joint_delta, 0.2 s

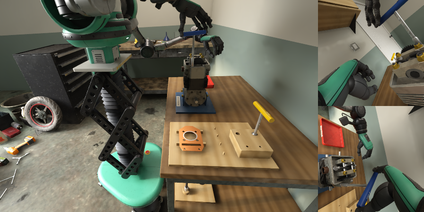R joints 94 22 -83 121 53 -96 49, 395 29 1169, 25 -35 -90, 80 60 -1, 96, tips 24 -12 121, 22 116 120, 5 117 125, -15 130 111, -33 115 94. L joints 18 24 0 93 85 -66 -60, 534 166 1041, 32 -49 -81, -42 69 -59, 16, tips 15 -31 124, 21 -62 125, 4 -62 125, -12 -63 122, -28 -65 109. Torso joints 377. Base. Camera 313 -736 1242, -11 85 -51, 99 9 -6

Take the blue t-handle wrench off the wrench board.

R498501498503497502500500t498510502i500502499m501487504r500500501l499500500 L500500500500500500500501t500500500i500500500m500500500r500500500l500500500 B500500500
